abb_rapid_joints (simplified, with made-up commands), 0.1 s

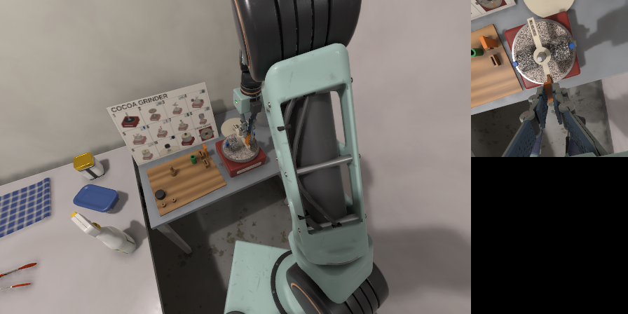R joints -43 32 -28 99 18 53 -26, 499 187 245, 1 0 -100, 56 -83 0, 11. Torso joints 335. Base. Camera -8 147 769, 58 10 -81, 17 -99 0
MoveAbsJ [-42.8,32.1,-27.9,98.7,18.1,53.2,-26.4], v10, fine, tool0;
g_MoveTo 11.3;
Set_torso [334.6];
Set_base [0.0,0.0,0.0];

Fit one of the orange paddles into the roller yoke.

MoveAbsJ [-41.8,33.7,-26.8,99.4,18.7,50.9,-28.0], v100, fine, tool0;
g_MoveTo 0.2;
